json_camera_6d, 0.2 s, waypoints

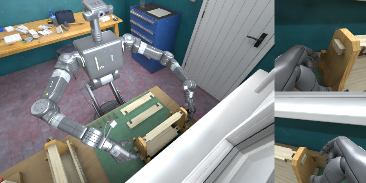R -19 287 660, 51 22 83, 59 61 -52, 37, tips 15 11 124, 15 82 125, 6 44 74, -10 41 66, -22 39 60. L 300 170 883, -56 78 28, -59 -61 53, 48, tips 15 -4 125, 15 -90 125, 6 -43 74, -10 -40 66, -22 -39 59. Base. Camera 880, 1 -66 -75
{"right": {"position": [-0.019, 0.287, 0.660], "rotation": [0.624, -0.759, -0.183, 0.592, 0.613, -0.523], "gripper": 0.037, "thumb": [0.015, 0.011, 0.124], "index": [0.015, 0.082, 0.125], "middle": [0.006, 0.044, 0.074], "ring": [-0.010, 0.041, 0.066], "little": [-0.022, 0.039, 0.060]}, "left": {"position": [0.300, 0.170, 0.883], "rotation": [-0.581, -0.127, -0.804, -0.593, -0.610, 0.526], "gripper": 0.048, "thumb": [0.015, -0.004, 0.125], "index": [0.015, -0.090, 0.125], "middle": [0.006, -0.043, 0.074], "ring": [-0.010, -0.040, 0.066], "little": [-0.022, -0.039, 0.059]}, "base": [0.000, 0.000, 0.000]}

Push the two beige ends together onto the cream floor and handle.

{"right": {"position": [-0.021, 0.315, 0.691], "rotation": [0.602, -0.768, -0.220, 0.592, 0.613, -0.523], "gripper": 0.037, "thumb": [0.015, 0.011, 0.124], "index": [0.015, 0.082, 0.125], "middle": [0.006, 0.044, 0.074], "ring": [-0.010, 0.041, 0.066], "little": [-0.021, 0.039, 0.059]}, "left": {"position": [0.299, 0.175, 0.888], "rotation": [-0.582, -0.123, -0.804, -0.595, -0.610, 0.523], "gripper": 0.048, "thumb": [0.015, -0.003, 0.125], "index": [0.015, -0.091, 0.125], "middle": [0.006, -0.043, 0.073], "ring": [-0.010, -0.040, 0.066], "little": [-0.022, -0.039, 0.060]}, "base": [0.000, 0.000, 0.000]}
